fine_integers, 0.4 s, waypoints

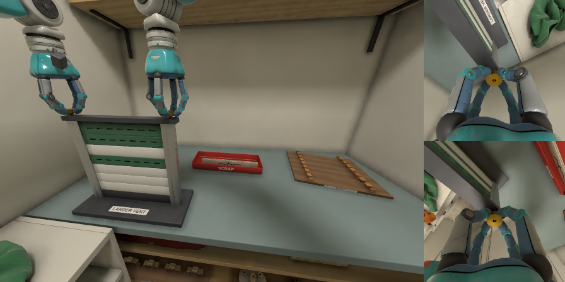R 530 13 307, -1 1 -100, -34 -94 -1, 20, tips 0 -16 123, 17 0 123, 0 17 123, -17 0 123. L 619 277 307, 0 1 -100, -100 8 0, 21, tips 0 16 123, 16 0 123, 0 -18 123, -18 0 123. Base. Head -12 21. Camera 168 -19 363, 91 -19 -36, -20 -98 0
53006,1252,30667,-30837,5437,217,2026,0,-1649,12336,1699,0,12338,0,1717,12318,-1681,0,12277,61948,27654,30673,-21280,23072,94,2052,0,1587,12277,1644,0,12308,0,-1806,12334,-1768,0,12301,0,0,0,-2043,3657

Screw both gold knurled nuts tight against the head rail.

52850,1488,30667,-30825,5006,226,2357,0,-1892,12352,1948,0,12386,0,1954,12337,-1916,0,12298,61833,27661,30676,-21485,22891,102,2384,0,1820,12292,1874,0,12322,0,-2050,12357,-2016,0,12317,12,5,-10,-2085,3663
